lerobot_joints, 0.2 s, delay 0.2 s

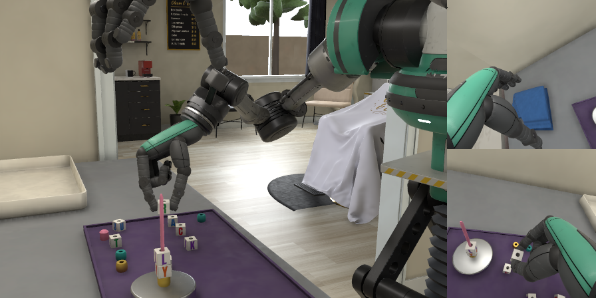R joints 10 52 -14 130 28 -77 75, 465 -228 114, 18 34 -92, 88 -47 0, 6, tips 15 29 124, 16 57 126, 7 43 67, -10 40 59, -21 40 53. L joints 83 7 -49 85 36 -107 50, 554 -13 335, 0 0 -100, -100 0 0, 96, tips 15 12 123, 21 -106 124, 4 -106 125, -13 -107 122, -28 -104 102. Torso joints 305. Camera 742 387 337, -52 -83 -20, -84 53 0
{"right_j1.pos": 9.9, "right_j2.pos": 51.6, "right_j3.pos": -13.9, "right_j4.pos": 130.1, "right_j5.pos": 28.5, "right_j6.pos": -76.9, "right_j7.pos": 75.1, "right_grip.pos": 6, "right_thumb_x.pos": 14.7, "right_thumb_y.pos": 29.5, "right_thumb_z.pos": 124.5, "right_index_x.pos": 16.4, "right_index_y.pos": 57.4, "right_index_z.pos": 125.9, "right_middle_x.pos": 6.7, "right_middle_y.pos": 43.4, "right_middle_z.pos": 66.8, "right_ring_x.pos": -9.7, "right_ring_y.pos": 40.1, "right_ring_z.pos": 59.3, "right_little_x.pos": -21.2, "right_little_y.pos": 39.8, "right_little_z.pos": 53.5, "left_j1.pos": 82.6, "left_j2.pos": 7.4, "left_j3.pos": -49.0, "left_j4.pos": 84.7, "left_j5.pos": 36.3, "left_j6.pos": -107.5, "left_j7.pos": 50.0, "left_grip.pos": 100, "left_thumb_x.pos": 15.1, "left_thumb_y.pos": 12.0, "left_thumb_z.pos": 123.1, "left_index_x.pos": 21.1, "left_index_y.pos": -105.7, "left_index_z.pos": 124.2, "left_middle_x.pos": 4.0, "left_middle_y.pos": -106.2, "left_middle_z.pos": 125.3, "left_ring_x.pos": -12.5, "left_ring_y.pos": -106.9, "left_ring_z.pos": 121.6, "left_little_x.pos": -28.1, "left_little_y.pos": -104.4, "left_little_z.pos": 102.2, "t1.pos": 305.5}

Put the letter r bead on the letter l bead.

{"right_j1.pos": 29.8, "right_j2.pos": 45.0, "right_j3.pos": -21.7, "right_j4.pos": 123.9, "right_j5.pos": 39.9, "right_j6.pos": -82.0, "right_j7.pos": 61.3, "right_grip.pos": 0, "right_thumb_x.pos": 16.0, "right_thumb_y.pos": 41.8, "right_thumb_z.pos": 121.3, "right_index_x.pos": 18.0, "right_index_y.pos": 46.0, "right_index_z.pos": 122.0, "right_middle_x.pos": 6.7, "right_middle_y.pos": 44.5, "right_middle_z.pos": 63.1, "right_ring_x.pos": -9.7, "right_ring_y.pos": 41.9, "right_ring_z.pos": 55.8, "right_little_x.pos": -21.2, "right_little_y.pos": 40.9, "right_little_z.pos": 51.4, "left_j1.pos": 82.6, "left_j2.pos": 7.4, "left_j3.pos": -49.0, "left_j4.pos": 84.7, "left_j5.pos": 36.4, "left_j6.pos": -107.5, "left_j7.pos": 50.0, "left_grip.pos": 100, "left_thumb_x.pos": 15.1, "left_thumb_y.pos": 12.0, "left_thumb_z.pos": 123.1, "left_index_x.pos": 21.1, "left_index_y.pos": -105.7, "left_index_z.pos": 124.2, "left_middle_x.pos": 4.0, "left_middle_y.pos": -106.2, "left_middle_z.pos": 125.3, "left_ring_x.pos": -12.5, "left_ring_y.pos": -106.9, "left_ring_z.pos": 121.6, "left_little_x.pos": -28.1, "left_little_y.pos": -104.4, "left_little_z.pos": 102.2, "t1.pos": 305.5}
